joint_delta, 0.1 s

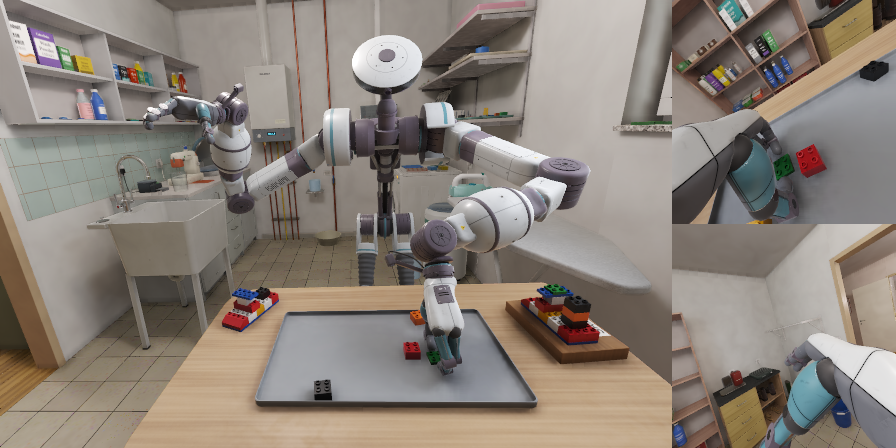R joints 22 59 46 136 -138 78 -99, 567 -548 495, 82 20 -54, 45 -80 39, 119, tips 21 -14 152, 30 130 154, 6 130 155. L joints 96 34 -91 95 36 -72 81, 812 76 3, 2 1 -100, -99 -15 -2, 25, tips 24 -27 133, 25 -90 135, 9 -54 93. Torso joints 468. Camera 1380 -53 482, -95 -12 -29, -11 99 -5

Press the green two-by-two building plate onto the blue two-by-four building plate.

Rt500500500 L499500500499499501500498t500498500i500502500m500500500
